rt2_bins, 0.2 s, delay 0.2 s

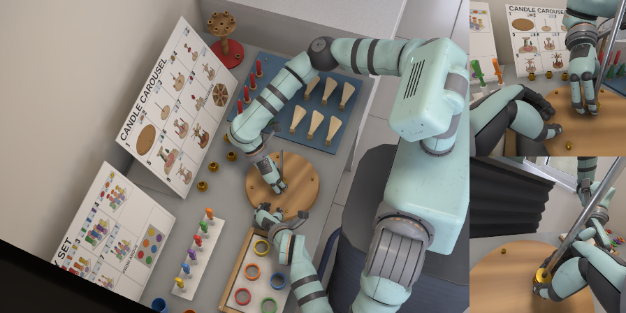R 363 -7 840, -30 -21 -93, -55 84 -1, 20, tips 12 22 104, 18 54 106, 3 55 105. L 360 78 839, 0 -70 -72, -100 0 -1, 16, tips 13 -25 105, 18 -54 105, 4 -54 105. Base. Camera 105 699 2453, 23 -41 -89, -93 -35 -8

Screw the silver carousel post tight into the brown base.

0 129 127 127 126 127 44 238 128 128 128 128 128 128 128 128 128 128 128 128 128 128 128 195 128 128 128 128 128 128 128 128 128 128 128 128
